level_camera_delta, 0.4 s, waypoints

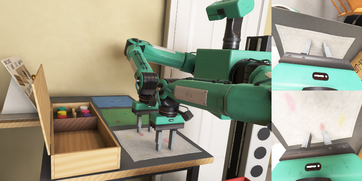R 58 337 850, 0 100 0, -93 0 -36, 40. L 123 335 692, -1 100 0, -93 -1 -36, 39. Base. Camera 351, 1 20 98, 100 -6 0

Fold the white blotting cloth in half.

R500503500 L499504500 B500500500
